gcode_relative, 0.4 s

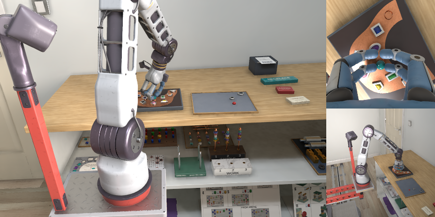R 740 -75 35, 17 30 -94, 87 -50 0, 2, tips 18 -12 128, 18 6 126, -18 16 131, -18 -16 131. Base. Camera -352 -149 518, 89 2 -45, -1 -100 -5

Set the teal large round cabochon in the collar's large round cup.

G91 G1 X1.2 Y0.3 Z-3.8 A-1.3 B1.5 C0.0 S1.6
